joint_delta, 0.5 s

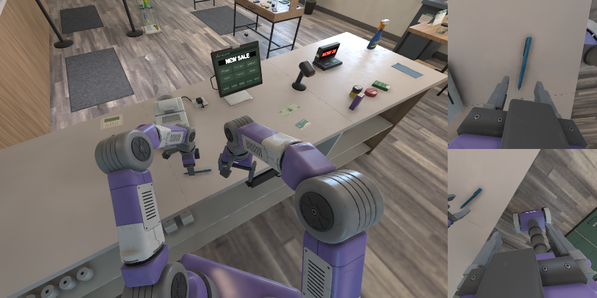R joints -39 41 -2 88 -16 65 45, 421 84 1205, 0 0 -100, 0 -100 0, 94. L joints 19 40 6 92 -32 48 -58, 491 306 1052, 0 0 -100, -91 -42 0, 55. Torso joints 387. Camera 42 21 1821, 60 17 -78, 28 -96 0

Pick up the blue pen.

R500501500499500500500500 L504547485497484454511477
